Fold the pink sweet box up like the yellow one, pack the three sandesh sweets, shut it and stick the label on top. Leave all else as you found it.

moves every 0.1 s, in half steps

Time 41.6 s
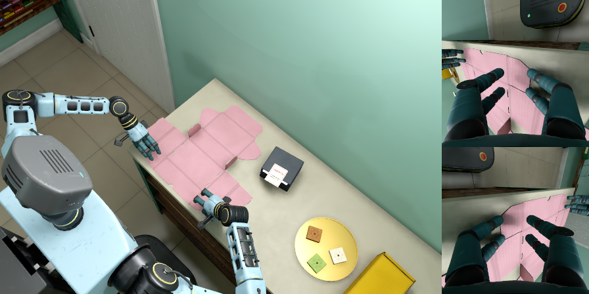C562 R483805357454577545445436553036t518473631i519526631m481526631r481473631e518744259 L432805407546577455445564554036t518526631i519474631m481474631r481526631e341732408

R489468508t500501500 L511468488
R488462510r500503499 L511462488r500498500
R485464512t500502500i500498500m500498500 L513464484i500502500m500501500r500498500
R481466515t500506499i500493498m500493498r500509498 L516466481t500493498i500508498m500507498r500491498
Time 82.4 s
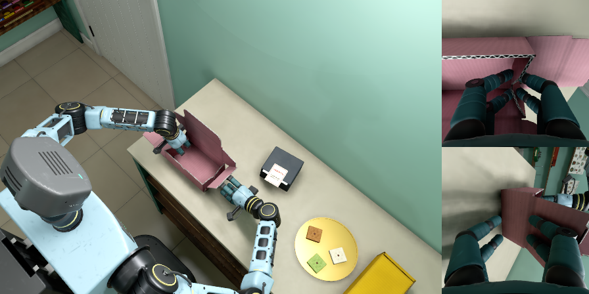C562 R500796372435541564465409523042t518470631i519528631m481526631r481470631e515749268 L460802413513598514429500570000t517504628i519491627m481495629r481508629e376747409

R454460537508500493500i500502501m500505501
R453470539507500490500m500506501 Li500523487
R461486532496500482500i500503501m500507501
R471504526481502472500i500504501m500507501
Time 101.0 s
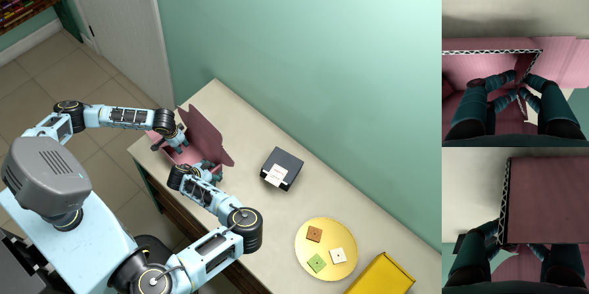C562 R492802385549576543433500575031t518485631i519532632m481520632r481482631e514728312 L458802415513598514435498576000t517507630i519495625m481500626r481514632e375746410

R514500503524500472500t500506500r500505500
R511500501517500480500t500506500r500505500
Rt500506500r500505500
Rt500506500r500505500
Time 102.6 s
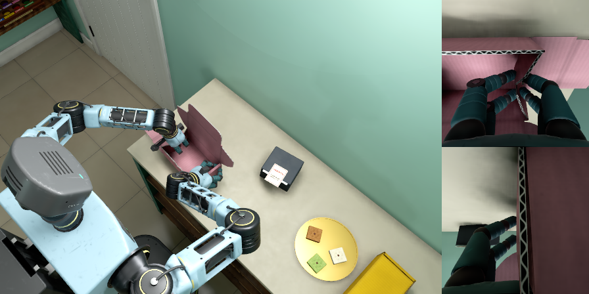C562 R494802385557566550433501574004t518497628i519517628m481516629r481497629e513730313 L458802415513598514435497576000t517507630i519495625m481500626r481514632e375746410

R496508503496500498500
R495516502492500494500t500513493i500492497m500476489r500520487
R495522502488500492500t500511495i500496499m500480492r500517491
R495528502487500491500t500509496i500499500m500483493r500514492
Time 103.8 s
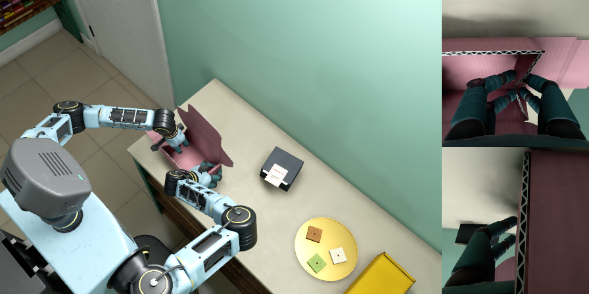C562 R494804385559567545433509573006t518497629i519520629m481516630r481495629e511730315 L458802415513598514435497576000t517507630i519495625m481500626r481514632e375746410

R497498505501502494500m500491497 L495506504
R500492504 L495504502
R508492497501498494500 L503504490498498499500
R521494486502496496500 L510504476498494499500
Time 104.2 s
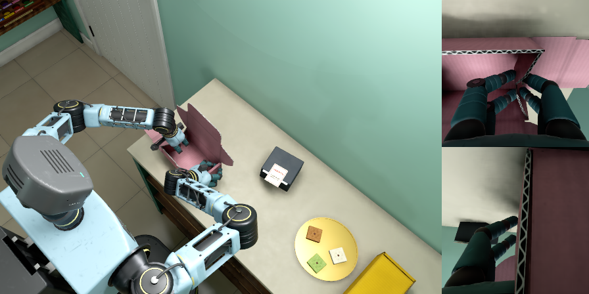C562 R494803385560566545433511573007t518498629i519520629m481517630r481495629e511730315 L458802415512598514435498576000t517507630i519495625m481500626r481514632e375746410

R529496474502492496500t500503499e525480477 L519504463498492499500
R535498471501492498500m500489496 L523504456500492500500
R537498472501492498500 L525504457499492502500
R533500475501492498500 L523504460499492502500
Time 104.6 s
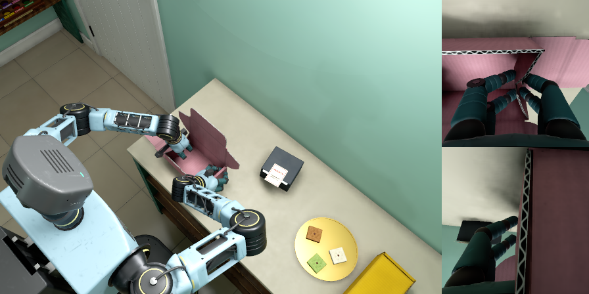C562 R500803381557566548429511569007t518498629i519520629m481517630r481495629e516727310 L462802408511598515430497572000t517507630i519495625m481500626r481514632e379748408

R524498483r500508496 L515504472
R512500490 L507504483
L500504491498500499500
hold
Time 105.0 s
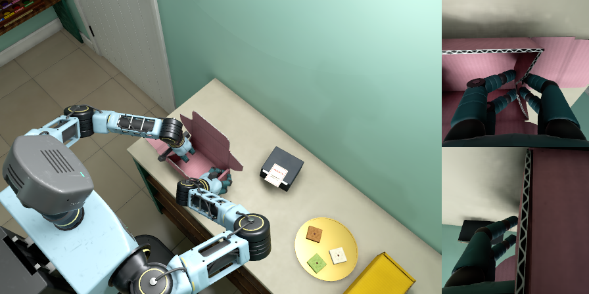C562 R502803379556566550427511568007t518498629i519520629m481517630r481495629e518725307 L464802406511598515429497570000t517507630i519495625m481500626r481514632e382749407

hold
L498498499500500500500
hold
hold
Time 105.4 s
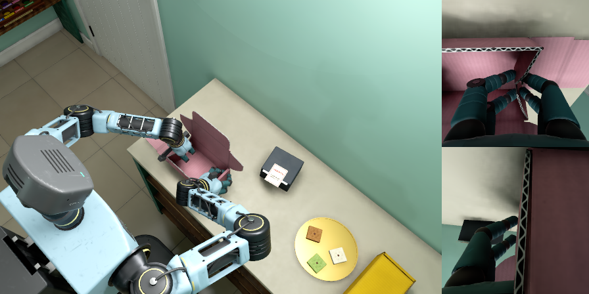C562 R502803379556566550427511568007t518498629i519520629m481517630r481495629e518725307 L464801406511598515428497570000t517507630i519495625m481500626r481513632e382749407

hold
R499500502m500491497r500507497 L499500497t501482490i500516492m500520488r500467481
R497500505499500497500t500501500i500499500m500496499r500503499 Lt501492496i500507497m500509495r500485494
R496500507498500495500t500499500i500501500m500501500r500499500 Lt500501500i500499500m500499500r500501500
R494500508496502495500t500497500i500503500m500503500r500497500 Lt500503500i500497500m500497500r500502500
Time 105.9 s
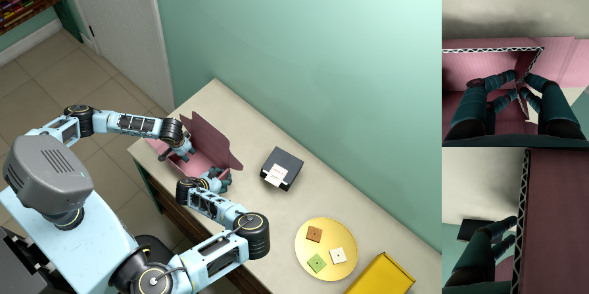C562 R502803380557566550427512567008t518497630i519521629m481517630r481494630e518725308 L464801406511598515428497570000t517509631i519494625m481499627r481516633e382749407

R492500503488502505500t500495500i500505500m500505500r500496500 Lt500504499i500495500m500495500r500503499
R488500498481504519500t500483500i500515501m500514500r500481500 Lt501516500i500481504m500481503r500511499
R486502493476502528500t500478501m500513501r500476500 Lt502522500i500475505m500474504r500517498
R487502491474504532500t500483501i500507501m500507501r500482500 Lt501515500i500482504r500512498
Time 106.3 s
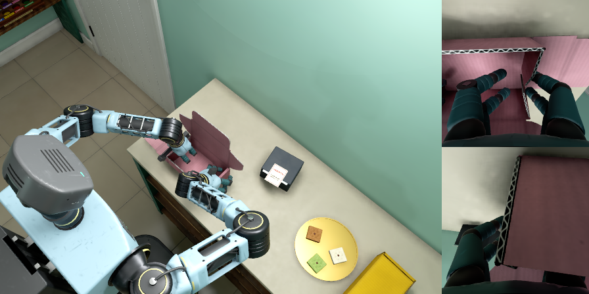C562 R500803380550576541427513567040t518478630i519534630m481530631r481475631e518724309 L464801406511598515429498570037t518528631i519475629m481479630r481529632e382749407

R487502491474504532500t500491501i500499501m500500501r500493501 Lt501506500i500492502r500505499
R486500493474504532500i500494500m500498500r500499500
R486502493474502532500i500494500 Lr500499500
R486502493474502532500i500496500r500501500e501490503 L498494499m500498500
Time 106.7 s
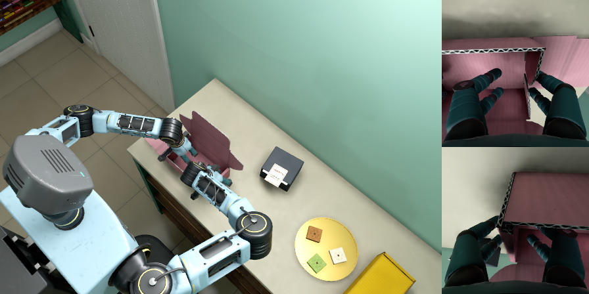C562 R498804378535590527426509567041t518472631i519529631m481529631r481472631e519723307 L464801406511598515429498570043t519530631i519471631m481471631r481531631e382749407

R486502493474504532500 L492458503496500498500
R486502493474504532500 L480422508491500495500
R486502493474504532500 L455418526480500490500i500499500
R486502493474504532500 L430442545468500483500
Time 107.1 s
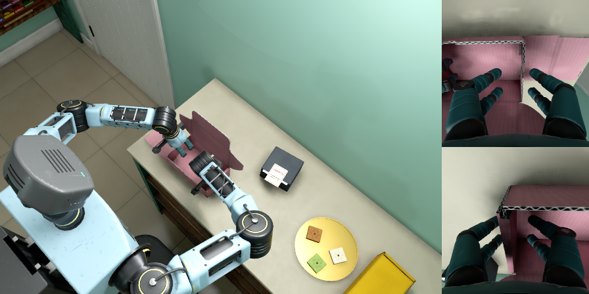C562 R495805377518598511426505568039t518472631i519528631m481528631r481472631e519722308 L460791408515599508429505570044t519530631i519470631m481470631r481531631e378746410

R486502493474504532500 L420474560462502478500
R487504495477502531500 L423494566459504474500
R488512496484502521500 L428504569459504474500
R493520496 L433510569460504473500
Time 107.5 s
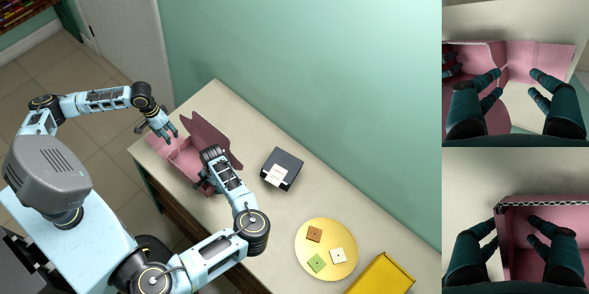C562 R492806376502600499427502568039t518472631i519528631m481528631r481472631e517724309 L447789419529594483433532567044t519530631i519470631m481470631r481530631e358741411

R496526500 L434516567460504473500
R497526501 L435528565460504473500
R497518501 L438554563462502474500
R499514497 L444576556465500475500
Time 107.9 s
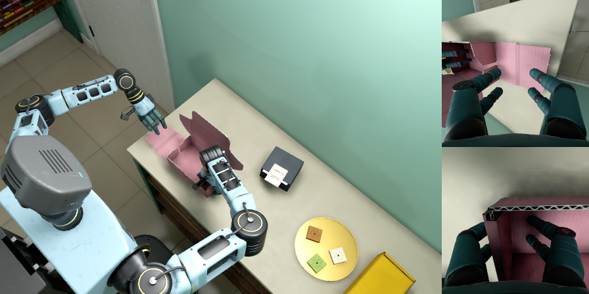C562 R492809377501600499427501569037t518472631i519526630m481526630r481472631e516726310 L436795430543581461442558557044t519530631i519470631m481470631r481530631e350740408

Ri500503501m500502501 L465566538477500484500
L482538518
Ri500504502m500504502
Ri500505502
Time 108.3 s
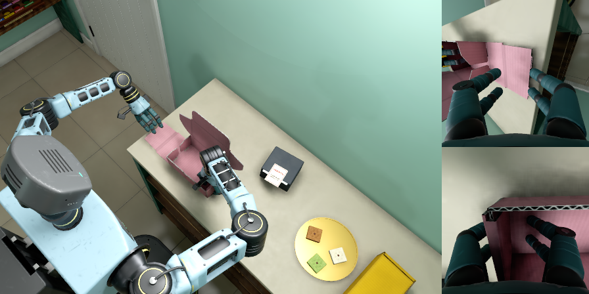C562 R492809377500600500427501568037t518472631i519525630m481526630r481472631e516726310 L432802434548576455445565552044t519530631i519470631m481470631r481530631e352744407

Ri500506502m500505502
Ri500506502m500505502
hold
Ri500507502m500506502 L501498498
L502498496
Ri500507503m500506503
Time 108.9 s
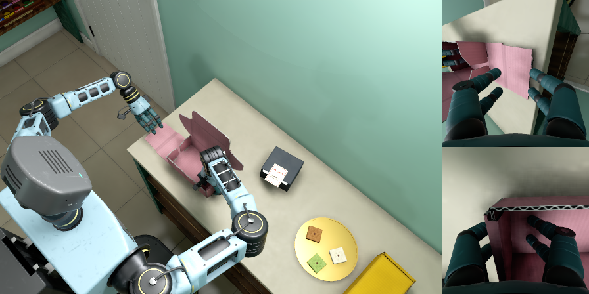C562 R492809377500600500427500569038t518472631i519526630m481526630r481472631e516726310 L432802434547576456445565552044t519530631i519470631m481470631r481530631e352744407

Ri500508503
Rm500507502
Rm500507502
Ri500509502
Rm500508501 L501506498
L501516498
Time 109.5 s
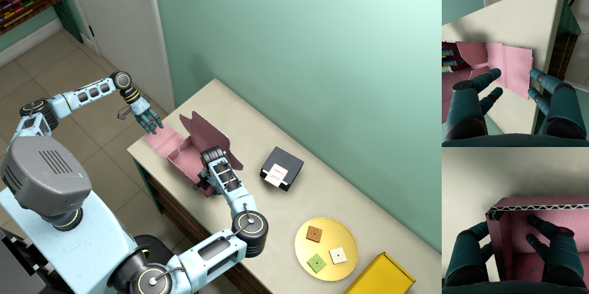C562 R492808376500600500427500569038t518472631i519526631m481527631r481472631e517726310 L433802433547576456445565553044t519530631i519470631m481470631r481530631e352744407

Ri500510501 L505520494498498499500
L510516489
Rm500508501 L514498487
Ri500510501 L516476486
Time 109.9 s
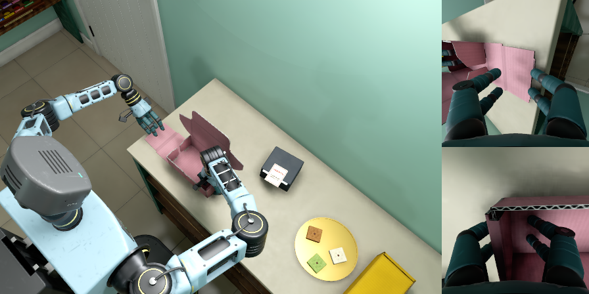C562 R492809376500600500427501569038t518472631i519526631m481527631r481472631e517726310 L434804432548576456445565552046t518532631i519470631m481470631r481531631e352745406

L517460484500500500500
Ri500511502m500509502 L520450483t500495499i500504500m500504500r500494499
Ri500512502 L524448479t500491499i500508499m500509499r500488498
Rm500510502 L530452473t500490499i500508499m500508499
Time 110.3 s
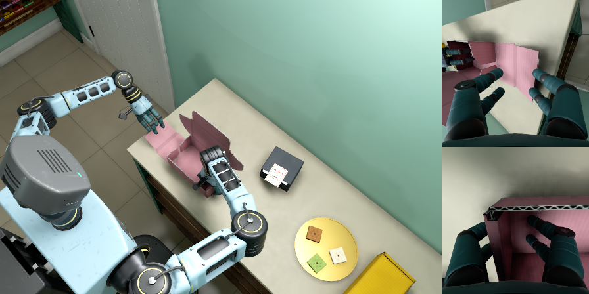C562 R492809377501600499427501568038t518472631i519526631m481526631r481472631e517726310 L436796430547577456444564552045t518535631i519474630m481475630r481528630e351743407

Ri500513502 L534458468
Rm500511502 L539466464t500489499i500504499m500504499r500494499
L544474459t500495500i500493501m500492501r500507501
Ri500514502m500511502 L545482456t500497501
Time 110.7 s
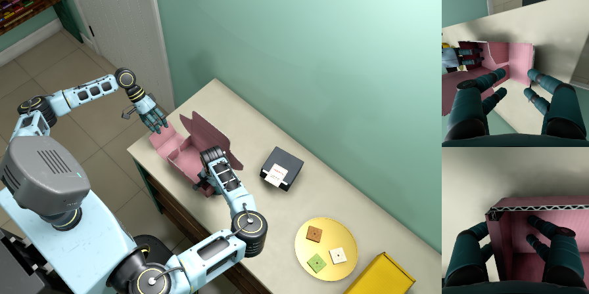C562 R492809376501600500427501569039t518472631i519527631m481528631r481472631e517726310 L441789425547577456444564553034t519525629i519475630m481475630r481525630e352741408

Rm500511502 L525492477t500503502
L487504511r500505501
L453522543t500506502r500505501
L439542556t500507502r500503501
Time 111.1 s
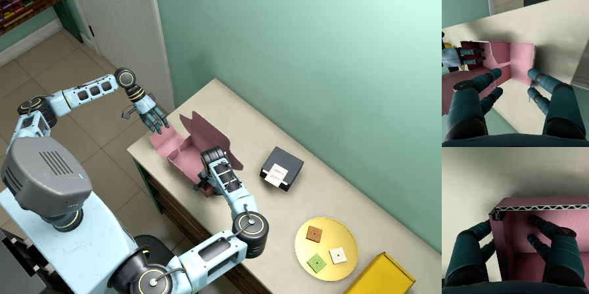C562 R492809376500600500427500569040t518472631i519529631m481529631r481472631e517726309 L440789426547576456444565552040t519527631i519471631m481470631r481530631e351742408

L447562549r500501500
L466580532t500502500e509514496
Ri500511502m500509502 L486576511t500499499r500499500
L505550496
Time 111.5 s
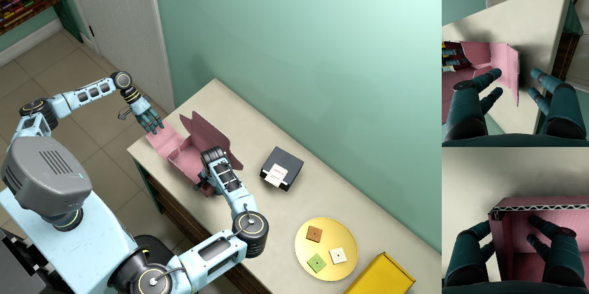C562 R492809376500600500427500569040t518472631i519529631m481528631r481472631e517726309 L433801433548575455445566551045t519531632i519471631m481470631r481531631e352743407

L512522490
hold
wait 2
Ri500510501m500509501
hold
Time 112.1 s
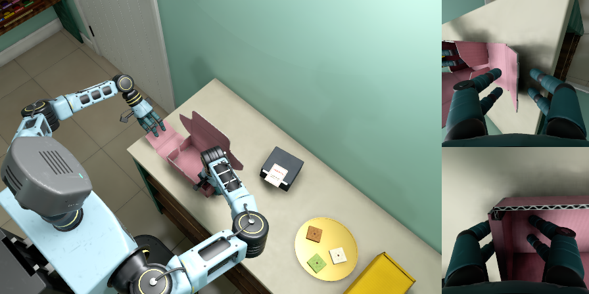C562 R492809376500600500427500568040t518472631i519528631m481528631r481472631e517726309 L435803431548576456445565552044t519530631i519471631m481470631r481530631e353745407

hold
hold
L497502501
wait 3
L513502489
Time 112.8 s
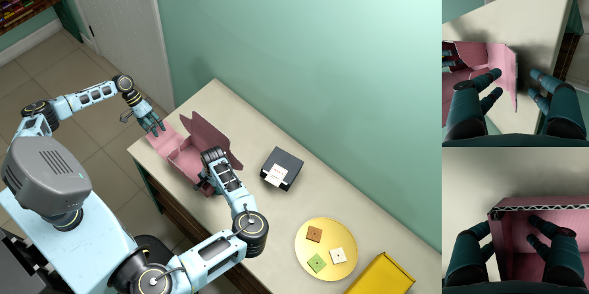C562 R492809376500600500427500569040t518472631i519528631m481528631r481472631e517726309 L434804432548576456445565552044t519530631i519471631m481470631r481530631e352745407

L526504475
L535504467
Ri500510502 L536500465500498500500
L527486474
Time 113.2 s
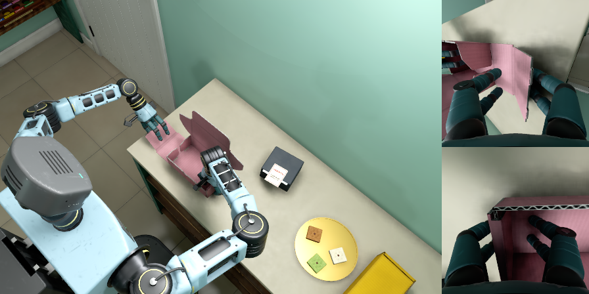C562 R492809376500600500427500569040t518472631i519528631m481528631r481472631e517726309 L440804427548576456445565552044t519530631i519471631m481470631r481530631e354746406

L518474482
L512466490500500500500
Ri500509502 L512462490
L514456487501500498500
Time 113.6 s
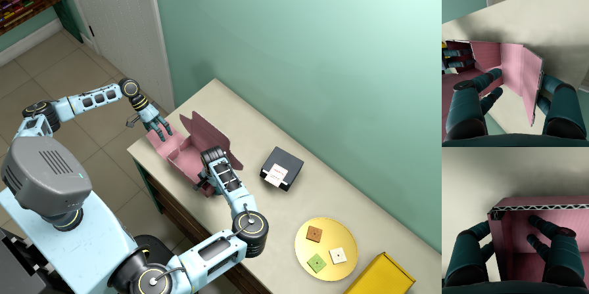C562 R492809376500600500427500569040t518472631i519528631m481528631r481472631e517726310 L442800425548576456444565551044t519531631i519470631m481470631r481530631e353745407

L516450481502500496500
L520448479502500492500
L522448475500502487500
L527450469499502479500t500499500
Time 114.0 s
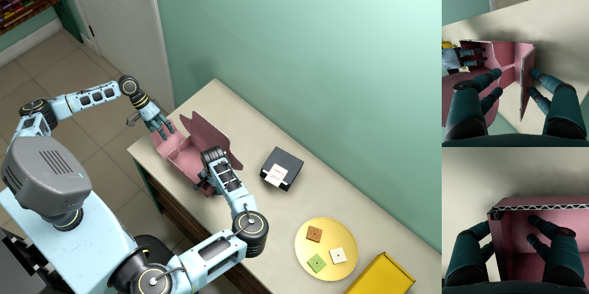C562 R492809376500600500427500569040t518472631i519528631m481528631r481472631e517726310 L445791421550575457446566552044t519531631i519470631m481470631r481531631e351743407

L532452465499502475500
L535456462495502470500
L537460459490502468500
L542468459483504467500r500498499
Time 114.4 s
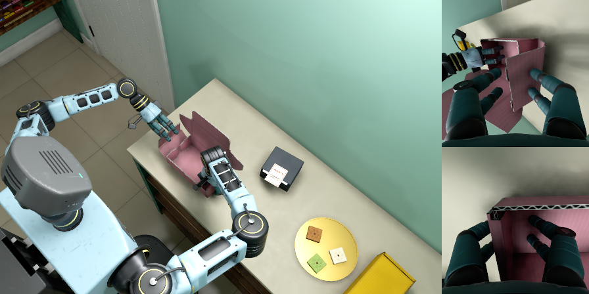C562 R492809376500600500427500569040t518472631i519528631m481528631r481472631e517726310 L451783415560567456457574552044t519531631i519470631m481470631r481531631e349744405

L537476463482506470500r500499500
L504488497481504481500
L460498538483502489500t500499500e488494498
L426508570487500495500
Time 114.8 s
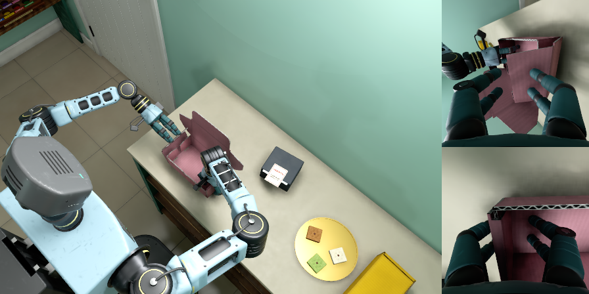C562 R492809376500600500427500569040t518472631i519528631m481528631r481472631e517726310 L454779413568551447471585544044t519530631i519470631m481470631r481530631e350747404

L413514581489502499500t500499500
L414520584491502500500
Ri500509501 L417528581490502502500
L423544575491500500500
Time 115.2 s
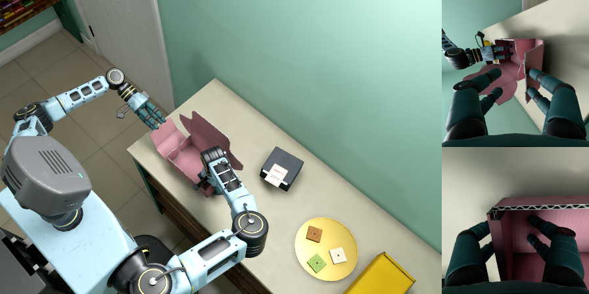C562 R492809376500600500427500569040t518472631i519528631m481529631r481472631e517726310 L440781425568547444472588539043t519530631i519470631m481470631r481530631e348745404

L431558563491500500500
L454548541t500501500
Rm500508502
hold
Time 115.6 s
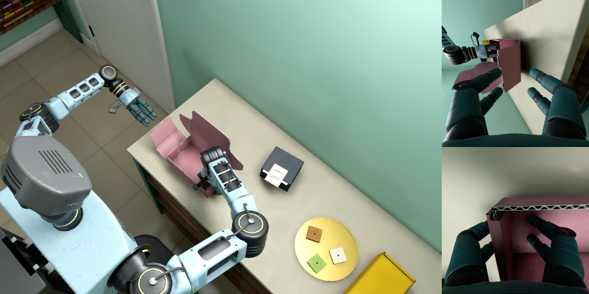C562 R492809376500600500427500569040t518472631i519528631m481528631r481472631e517726309 L430789435569543442473590534043t519530631i519470631m481470631r481530631e352747405

Rm500508502 L500502500
hold
L501506498501500503500
Ri500509502 L510532489504500509500
L521556477507500513500
